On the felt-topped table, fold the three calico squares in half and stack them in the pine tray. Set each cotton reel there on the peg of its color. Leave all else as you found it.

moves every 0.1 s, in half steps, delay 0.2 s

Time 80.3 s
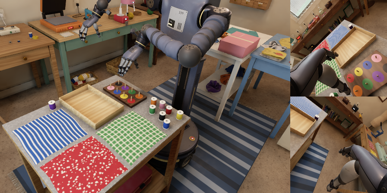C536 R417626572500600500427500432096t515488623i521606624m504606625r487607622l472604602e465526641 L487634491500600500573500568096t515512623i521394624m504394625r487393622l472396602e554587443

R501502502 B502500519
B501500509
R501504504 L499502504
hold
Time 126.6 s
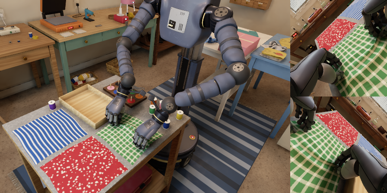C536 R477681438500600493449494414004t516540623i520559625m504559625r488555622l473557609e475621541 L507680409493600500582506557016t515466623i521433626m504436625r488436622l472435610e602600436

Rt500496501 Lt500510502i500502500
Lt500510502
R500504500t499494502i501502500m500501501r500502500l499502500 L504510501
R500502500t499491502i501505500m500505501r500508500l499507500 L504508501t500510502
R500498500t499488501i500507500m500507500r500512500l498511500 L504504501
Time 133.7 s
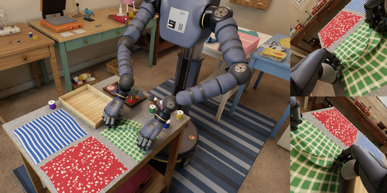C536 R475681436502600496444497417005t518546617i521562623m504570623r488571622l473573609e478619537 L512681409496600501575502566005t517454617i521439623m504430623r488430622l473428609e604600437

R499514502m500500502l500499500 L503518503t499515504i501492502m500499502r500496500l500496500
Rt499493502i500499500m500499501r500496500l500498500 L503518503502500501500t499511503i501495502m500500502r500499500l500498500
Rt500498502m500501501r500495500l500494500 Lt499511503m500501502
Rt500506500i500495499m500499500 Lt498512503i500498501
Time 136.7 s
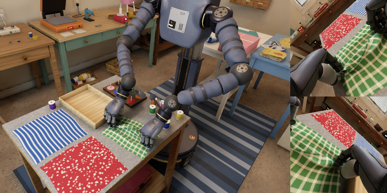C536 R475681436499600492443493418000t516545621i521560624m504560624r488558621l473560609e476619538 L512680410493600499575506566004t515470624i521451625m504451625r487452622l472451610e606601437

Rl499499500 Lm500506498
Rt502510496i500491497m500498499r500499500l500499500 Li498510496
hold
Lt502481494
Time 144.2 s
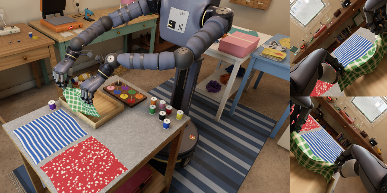C536 R406649468492599485456483412000t515545622i521557625m504556624r488553621l473555609e442602574 L441649441486598489575517564000t516466624i524452625m505452626r487453622l472452610e546595454

hold
R500506500498500501500 L500506500497500503500
R499510502493500504500 L499512502494500507500
R498516506488500507500 L501518504492500508500
R498520508483500508500 L501520504489502511500
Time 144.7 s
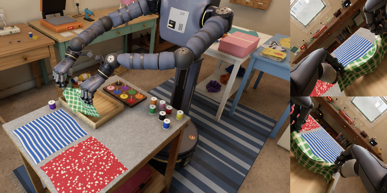C536 R406650468492598484456482412000t515545622i521557625m504556624r488553621l473555609e442602574 L441650441486598488574519564000t516466624i524452625m505452626r487453622l472452610e546596454

R501522511481500507500 L500520506486502515500
R506520510481498507500 L504522507486500515500
R508520515483498508500 L508520510486500513500
R512518518485500508500 L512518516489502511500
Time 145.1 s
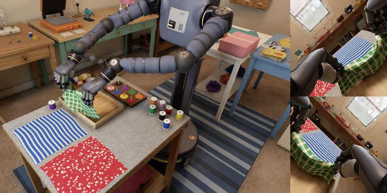C536 R406654469486595472457469415000t515545622i521557625m504556624r488553621l473555609e444608581 L441654442476595479573532561000t516466624i524452625m505452626r487453622l472452610e549601454

R515514521485500508500 L517512523489502511500
R518512524487500509500 L520512524489500509500
R520512526492500506500 L520512524492500508500
R518512524495500505500 L518512524494500507500e514508495
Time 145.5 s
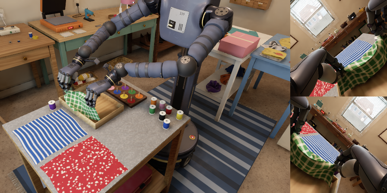C536 R409656473480590462461457419000t515545622i521557625m504557624r488553621l473555609e448616589 L444656446468590471570543557000t516466624i524452625m505452626r487453622l472452610e554607454

R517512521495500503500 L519514522497500503500
R518514519e507508527 L517514521498500501500
R518514519498500501500e506504524 L517516521
R516514519e508506523 L515516521
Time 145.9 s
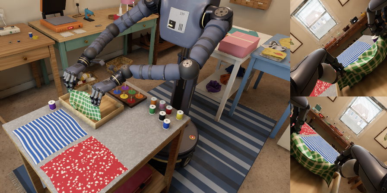C536 R413659478477588458462452421000t515545622i521557625m504557624r488553621l473555609e451620596 L448659450464588468568548555000t516466624i524452625m505452626r487453622l472452610e556609454

R516516519 L514514518
R516516517 L514514518499500502500
R515512514 L513512514
R511512511 L511512511
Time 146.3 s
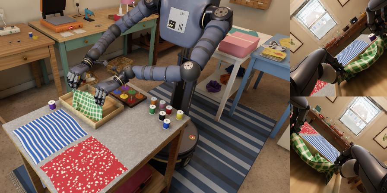C536 R416661481477587457462451421000t515545622i521557625m504557624r488553621l473555609e453621599 L451661454464588467568548555000t516466624i524452625m505452626r487453622l472452610e558611454

R508508508 L508508508
R507506506 L504506507
L501504502
hold
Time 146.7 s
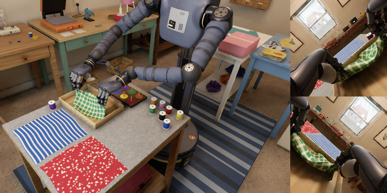C536 R418663484477587457462451421000t515545622i521557625m504557624r488553621l473555609e455623602 L453663457463587467568549555000t516466624i524452625m505452626r487453622l472452610e559613455

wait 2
R501506502 L503504503
R505508505498498499500 L507508506
R508510510 L508510508
R509512513 L509512513
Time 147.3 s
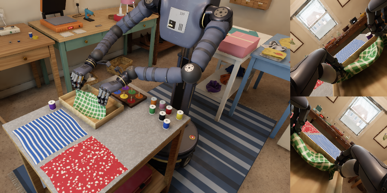C536 R419663485477587457462451421000t515545622i521557625m504557624r488553621l473555609e456624603 L453663458463587467568549555000t516466624i524452625m505452626r487453622l472452610e560614455

R511514513 L512516516502502501500
R512518516498500499500 L514518516
R512518516 L513518514e505502497
R512520516501498498500 L512518516e502502499
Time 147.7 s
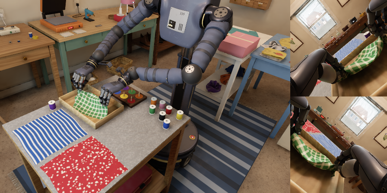C536 R421665487477587456463451421000t515545622i521557625m504557624r488553621l473555609e457625605 L455666460463587468568549555000t516466624i524452625m505452626r487453622l472452610e561615455

R513520514 L512518516e506504502
R513520514 L512520516502500501500e508506502
R513520514 L511520513
R511520513501500498500 L511520511502500499500
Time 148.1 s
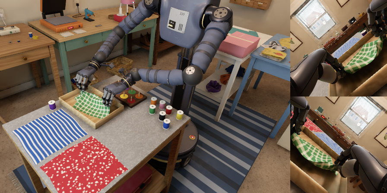C536 R424669490479587456463451421000t515545622i521557625m504557624r488553621l473555609e460626608 L458669463463587468568549555000t516466624i524452625m505452626r487453622l472452610e562617456

R509520511503500497500 L509520511
R508518508 L508518510502500499500
R506514508502500499500 L506516508502500499500
R505510505 L505510505502500499500
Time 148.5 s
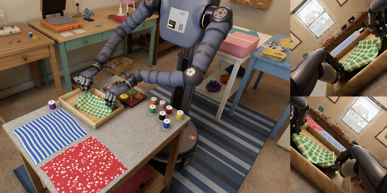C536 R426673493480588456462452421000t515545622i521557625m504557624r488553621l473555609e462628610 L461673466463588470568548556000t516466624i524452625m505452626r487453622l472452610e563619457

hold
R500504500 L500504500
hold
hold
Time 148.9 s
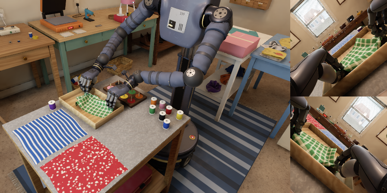C536 R427675494480588457462453420000t515545622i521557625m504557624r488553621l473555609e463628610 L462675467464589471568546556000t516466624i524452625m505452626r487453622l472452610e564620458

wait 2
Lm500507496l500499500
R499502498t501505497i499496498m500501499r500504501l499504500 L498500499t500486495i497504498m499500498r499494500l499495500
R497500495t500490501i500507500m500509501r500509500l498512501 L495498497t499500499i499490501m499487499r499484500l499485501
R498498493t500479502i500514500m500514501r500513500l499516500 L493498494t499510500i500477502m500481500r500478500l500478500
R498498493t500477502i500514500m500513501l499512500 L495498495t500514500i499478500m500479500l501483500
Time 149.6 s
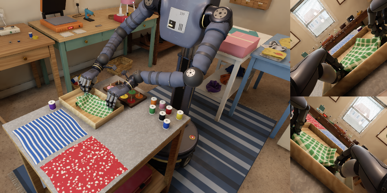C536 R427675494480588457462453420000t515545622i521557625m504557624r488554622l473556609e462628610 L462675467464589471569546556000t516466624i523452625m504451626r487452622l472450610e564620458

R498498493t500486501i500509500r500510500l501508499 L495498495t500512501i498484499m500488500r501490499l501492499
R496498493r500507500 L495498495t500505500i498494499l501495499
R496498493 L493498494t500501500i500499500r500498500
R498500493
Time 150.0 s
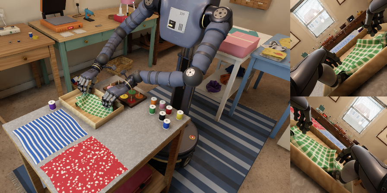C536 R426674493480588457462453420033t515523624i521571625m504571625r488567622l471572610e462628609 L460674466464589471569546556033t515477624i521430626m504429626r487430622l472429610e563619457

R499500496 L497500497
hold
hold
R502498501 L501498502
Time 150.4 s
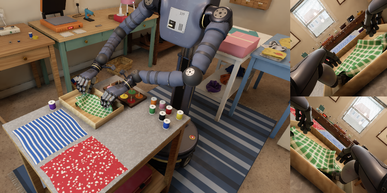C536 R426673491480588457462453420035t515522624i521572625m504572625r488572622l472574609e461627608 L459673465464589471569546556035t515478624i521429626m504428626r487428622l472426609e562619457

R505494503 L503494505
R508488508 L506488508
R509484511 L509484511e504488486
R511478513 L513478514e502486486
